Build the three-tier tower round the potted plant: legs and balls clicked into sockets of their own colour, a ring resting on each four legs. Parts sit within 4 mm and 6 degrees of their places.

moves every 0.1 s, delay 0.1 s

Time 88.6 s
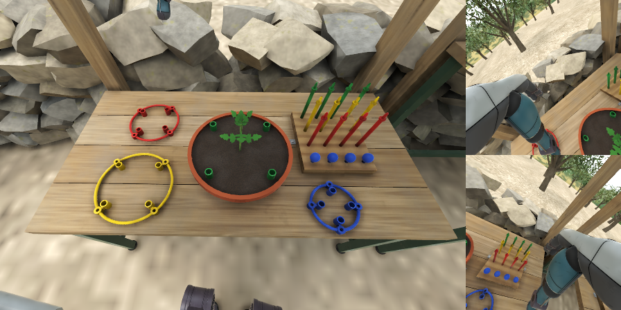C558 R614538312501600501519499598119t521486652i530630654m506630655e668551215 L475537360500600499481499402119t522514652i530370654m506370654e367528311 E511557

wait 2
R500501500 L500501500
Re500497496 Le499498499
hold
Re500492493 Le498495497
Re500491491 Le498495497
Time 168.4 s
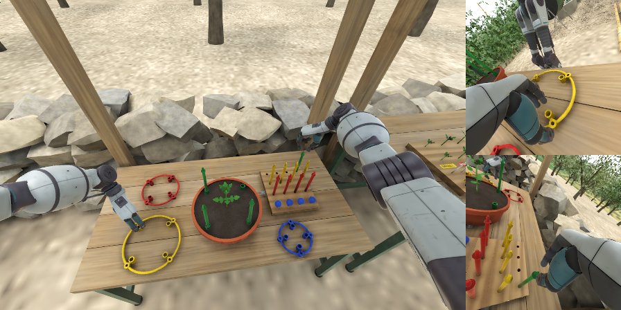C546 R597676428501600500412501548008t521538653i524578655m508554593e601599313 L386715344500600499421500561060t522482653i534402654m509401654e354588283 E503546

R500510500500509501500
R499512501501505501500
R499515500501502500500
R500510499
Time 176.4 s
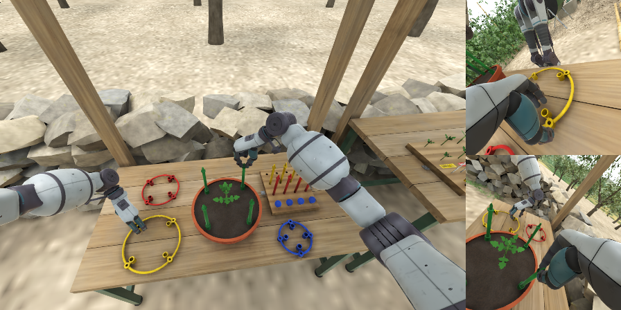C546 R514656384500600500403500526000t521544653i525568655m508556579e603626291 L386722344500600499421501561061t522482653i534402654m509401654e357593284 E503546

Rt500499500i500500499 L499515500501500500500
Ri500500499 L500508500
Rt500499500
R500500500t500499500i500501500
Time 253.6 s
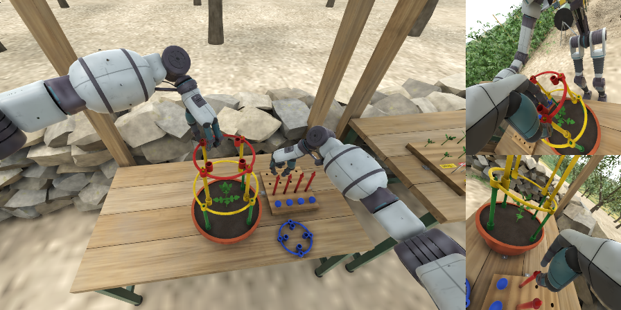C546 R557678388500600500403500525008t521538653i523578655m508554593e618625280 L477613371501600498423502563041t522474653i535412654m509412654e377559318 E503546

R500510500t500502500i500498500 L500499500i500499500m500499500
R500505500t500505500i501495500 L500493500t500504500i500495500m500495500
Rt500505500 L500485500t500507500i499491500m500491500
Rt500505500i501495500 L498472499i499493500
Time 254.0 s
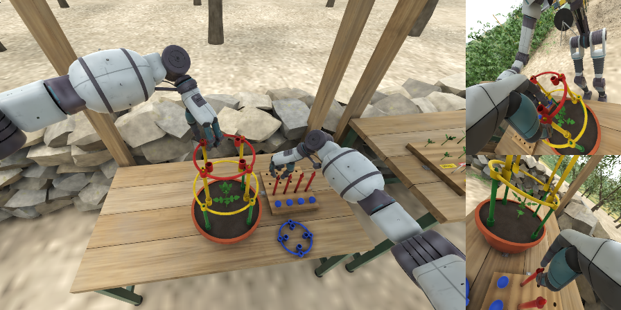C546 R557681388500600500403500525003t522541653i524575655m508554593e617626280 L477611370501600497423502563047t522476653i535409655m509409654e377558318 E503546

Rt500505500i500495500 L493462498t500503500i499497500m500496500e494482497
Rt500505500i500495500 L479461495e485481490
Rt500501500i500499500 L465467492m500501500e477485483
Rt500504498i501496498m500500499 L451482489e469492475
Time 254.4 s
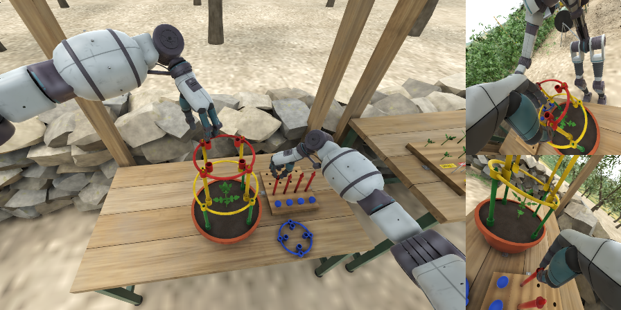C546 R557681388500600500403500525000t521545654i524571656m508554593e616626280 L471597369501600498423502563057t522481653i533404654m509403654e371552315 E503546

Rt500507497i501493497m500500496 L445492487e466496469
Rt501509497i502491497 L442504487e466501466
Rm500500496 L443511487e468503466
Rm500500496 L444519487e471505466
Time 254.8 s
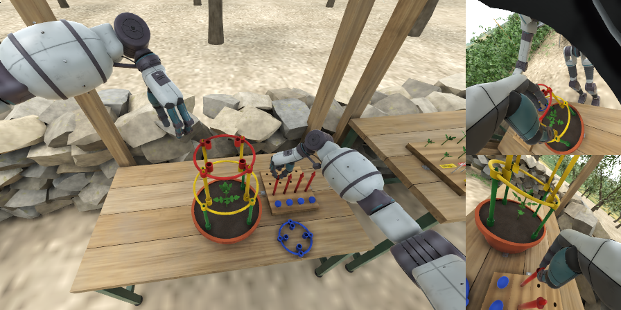C546 R557681389500600500403500525000t521546653i525570655m508554589e617626280 L449595364501600498423502563056t522481653i533404654m509404654e358551301 E503546

Rm500500496 L445521488e473505466
R500493501i500492497m500500496 L446520488e476503467
R500488499 L447523488e478504468
R500472500m500500496 L450521489e481502470
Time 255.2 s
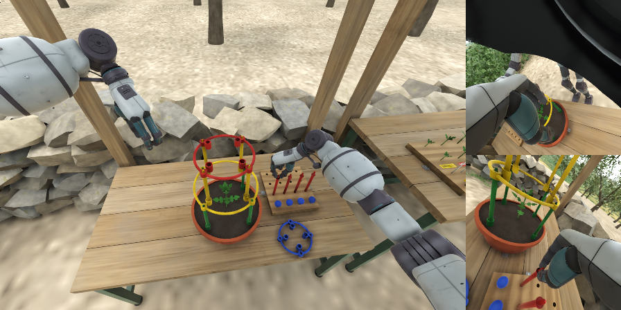C546 R557680388500600500403500525000t521546653i524570654m508554584e618625280 L427603359502600497423503563056t522481653i533404654m509404654e347553287 E503546

R501459500 L456518490
R500449500m500500496 L469513493
R500445499 L481509496
R497443497m500501498 L491504499
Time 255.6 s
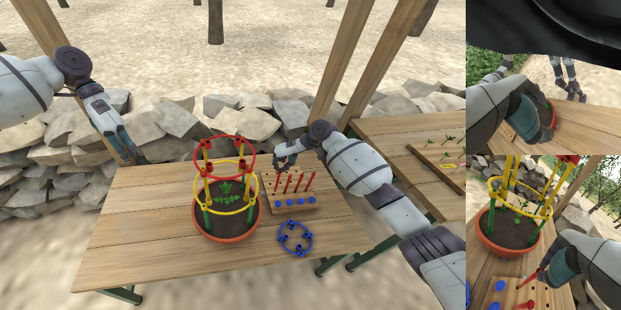C546 R557663388500600501403500525000t521546653i524570654m508554580e622620282 L411610355502600498423503563056t522481653i533404654m509404654e343554279 E503546

R496442495
R493443492
R491443490
R490443489
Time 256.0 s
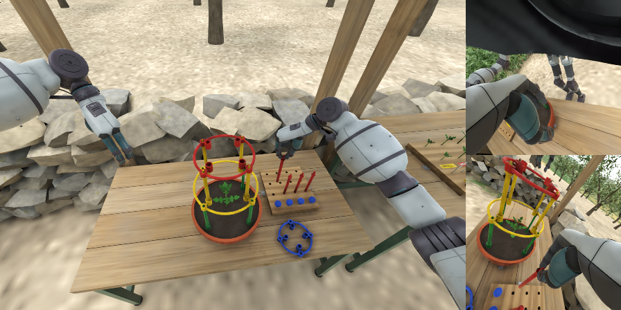C546 R555639385500600501403500525000t521546653i524570654m508555579e625614285 L409611355501600497423503563056t522481653i533404654m509404654e343554279 E503546

R490443489
R490443490
R489444489
R488444488
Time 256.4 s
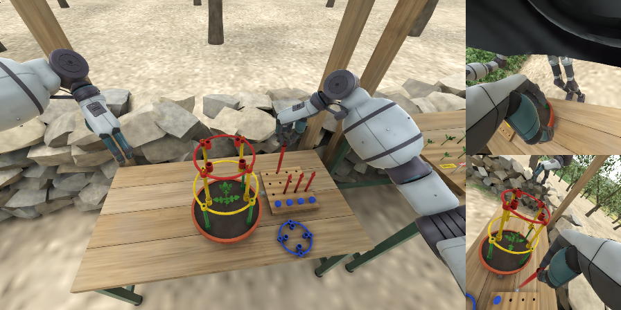C546 R551616381500600501403500525000t521546653i524570654m508555579e626606290 L409611355501600497423502563056t522481653i533404654m509404654e343554279 E503546

R488445488
R487444488
R485445488
R483446488
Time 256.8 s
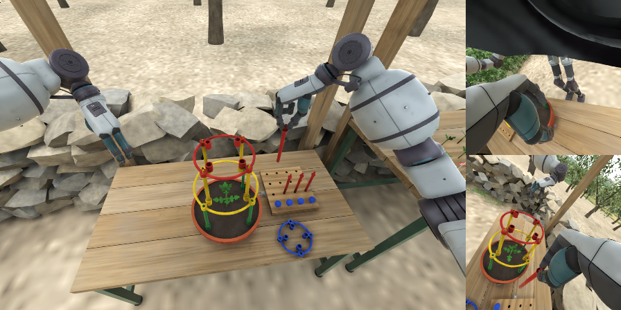C546 R545593376500600501403500525000t521546653i524570654m508555579e625598298 L409611355501600497423502563056t522481653i533404654m509404654e343554279 E503546

R481447487
R478448486
R475450485
R468455483e486472523
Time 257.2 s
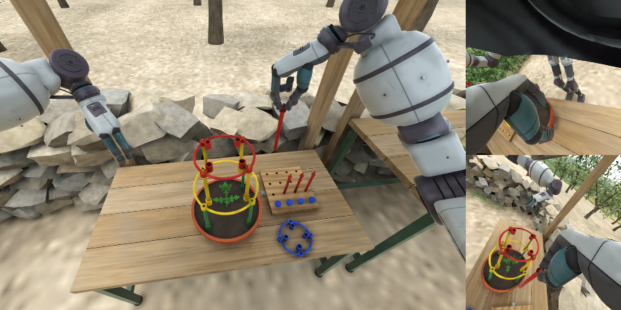C546 R537571370500600501403500525000t521546653i524570654m508555579e620588307 L409611355501600497423502563056t522481653i533404654m509404654e343554279 E503546

R461462481e492465520
R455474479e489471518
R450485478
R447496477
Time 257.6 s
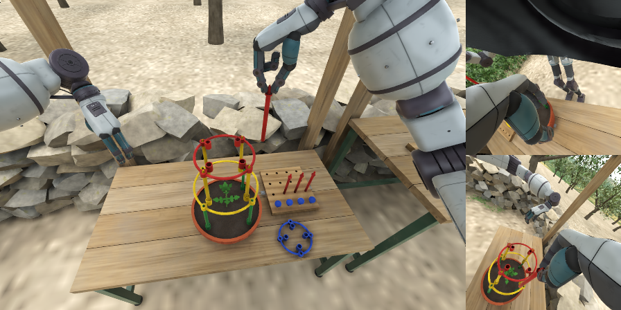C546 R521557362500600500403500525000t521546653i524570654m508555579e614577315 L409611355501600497423502563056t522481653i533404654m509404654e343554279 E503546

R446501477 L500500500
R447506477
R448509476
R453509478
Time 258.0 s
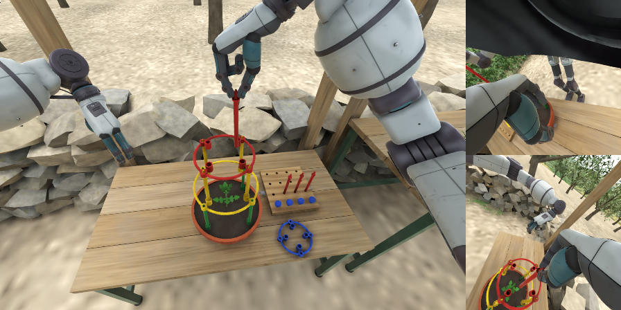C546 R499558353500600500403500525000t521546653i524570654m508555579e602578322 L409611355501600497423502563056t522481653i533404654m509404654e343554279 E503546

R459508481500500500500
R470506486
R481504491
R492502496
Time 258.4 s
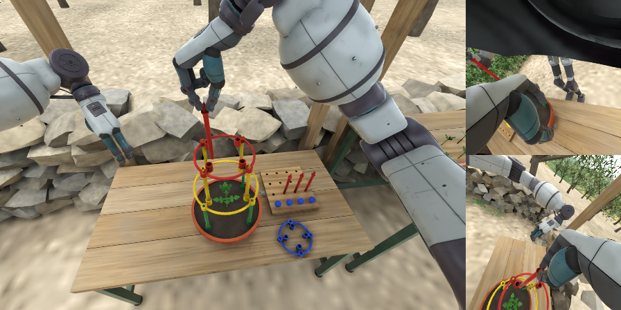C546 R483561346501600500403501525000t521546653i524570654m508555579e593578325 L409611355501600497423502563056t522481653i533404654m509404654e343554279 E503546

Rt502509497i501493498
hold
hold
hold
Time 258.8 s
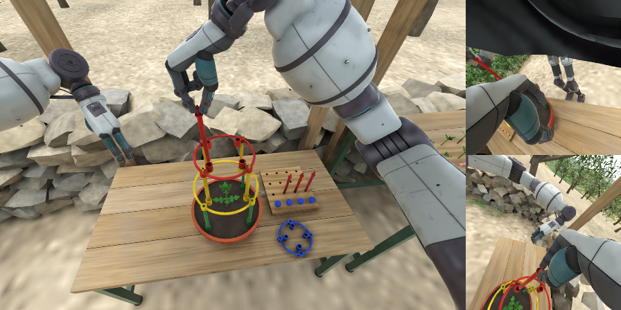C546 R482561345500600500403500525000t522546653i524571655m508555579e593579325 L409611355501600497423502563056t522481653i533404654m509404654e343554279 E503546

hold
hold
hold
R497503499
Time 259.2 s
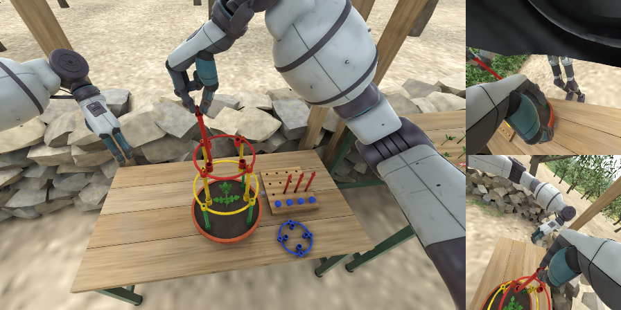C546 R482561345500600500403500525000t522547653i524571655m508555579e593579325 L409611355501600497423502563056t522481653i533404654m509404654e343554279 E503546

R494506499
R495508499
R498508500
R500509500
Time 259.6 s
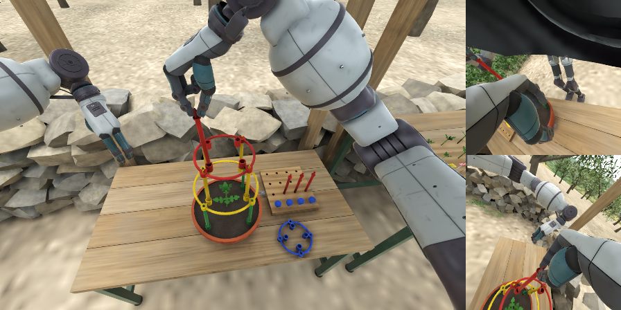C546 R480564345500600500403500525000t522547653i524571655m508555579e592580325 L409611355501600497423502563056t522481653i533404654m509404654e343554279 E503546

R501509500
R502508500
R502507500
hold
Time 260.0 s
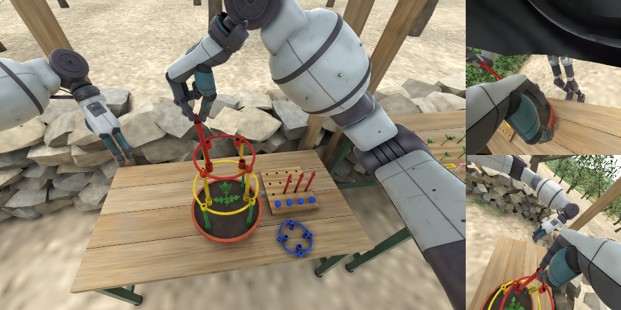C546 R481568345500600500403500525000t522547653i524571655m508555579e593583324 L409611355501600497423502563056t522481653i533404654m509404654e343554279 E503546

R501502500
hold
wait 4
R502502499
R505505499
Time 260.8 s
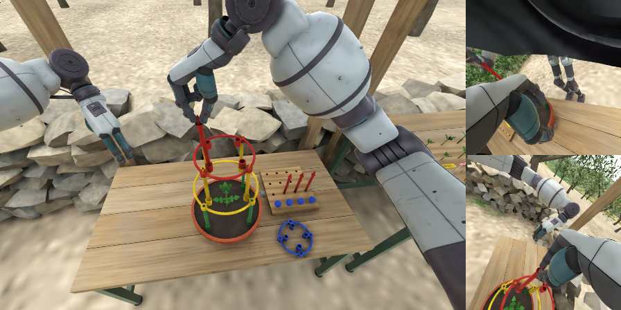C546 R481568345500600500403500525000t522547653i524571655m508555579e594583323 L409611355501600497423502563056t522481653i533404654m509404654e343554279 E503546

R508508499
R508509499
R505511499t502507498i502491497
R501513500
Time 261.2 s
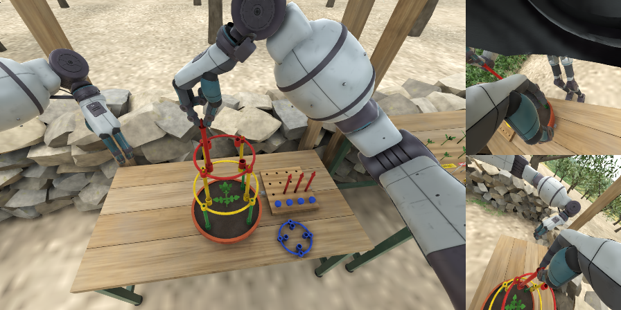C546 R484571345500600500403500525000t522547652i524570655m508555579e597585321 L409611355501600497423502563056t522481653i533404654m509404654e343554279 E503546

R499516500
R500518501t501508498
R500518500
hold
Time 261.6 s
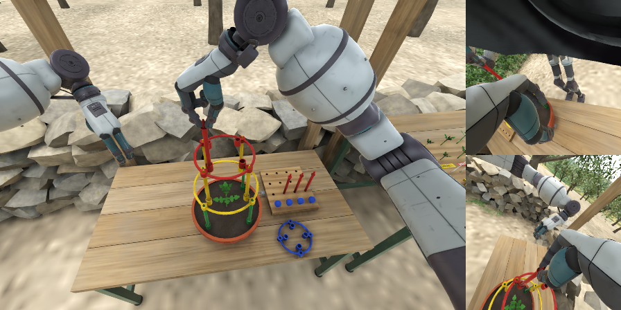C546 R484572346499600501403499525000t522545653i525569654m508555579e597587322 L409611355501600497423502563056t522481653i533404654m509404654e343554280 E503546

hold
hold
R500512500
R501507500
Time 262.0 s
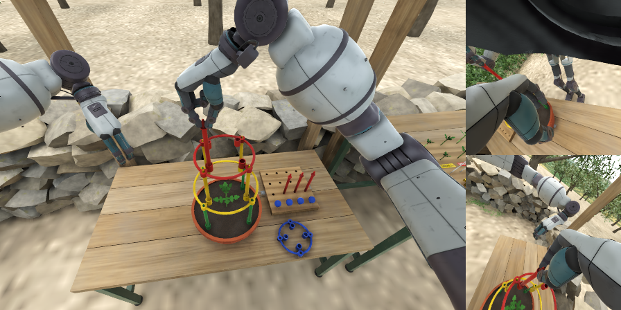C546 R484572345499600501403498525000t522545653i525569654m508555579e597586322 L409611355501600497423502563056t522481653i533404654m509404654e343554280 E503546

R500502500
R500498500t501507498i501494498
R500497500t500502499i500498499
Rt500499500i500500499
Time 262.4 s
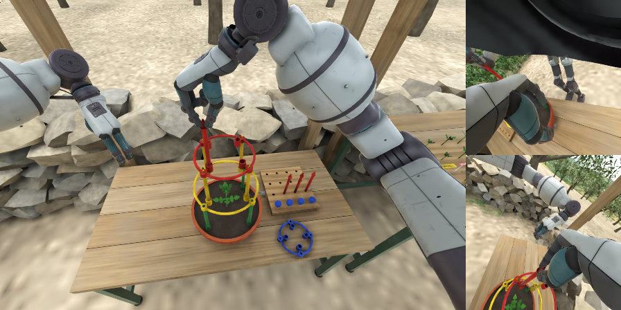C546 R484571344500600500403500525000t522545653i525570654m508555579e597585321 L409611355501600497423502563056t522481653i533404654m509404654e343554278 E503546

hold
Rt500499500i500501500
hold
R500501500t500497499i499503500
